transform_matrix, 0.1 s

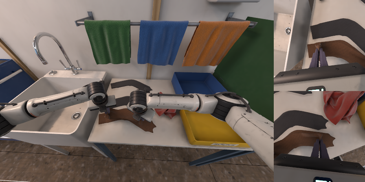R 425 -33 853, 25 -11 -96, -54 -84 -4, 5. L 471 190 852, 25 11 -96, 27 -96 -4, 5. Base. Head 0 45. Camera 151 2 1359, 71 0 -71, 0 -100 0
right matrix: 0.802 -0.542 0.251 0.425 -0.532 -0.839 -0.114 -0.033 0.272 -0.042 -0.961 0.853; gripper: 0.005
left matrix: 0.930 0.273 0.248 0.471 0.253 -0.961 0.109 0.190 0.268 -0.039 -0.963 0.852; gripper: 0.005
base: 0.000 0.000 0.000
head: 0.000 0.787

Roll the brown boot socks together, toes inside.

right matrix: 0.793 -0.529 0.302 0.423 -0.561 -0.828 0.022 -0.036 0.238 -0.187 -0.953 0.851; gripper: 0.007
left matrix: 0.945 0.273 0.179 0.471 0.226 -0.943 0.245 0.191 0.236 -0.191 -0.953 0.848; gripper: 0.006
head: 0.002 0.787
